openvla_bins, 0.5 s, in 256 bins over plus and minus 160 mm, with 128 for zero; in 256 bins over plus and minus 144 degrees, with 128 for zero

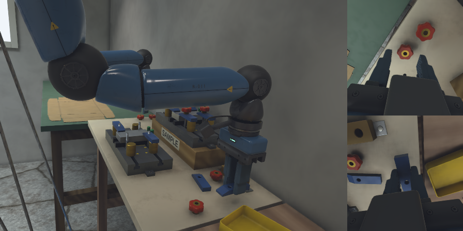R 134 152 553, -8 96 27, 48 27 -84, 22. L -146 -28 1114, -9 96 27, 78 23 -58, 48. Base. Camera 1046, 8 -96 -27

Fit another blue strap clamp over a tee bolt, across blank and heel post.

73 68 152 126 151 134 0 128 128 128 128 128 128 130 128 128 128
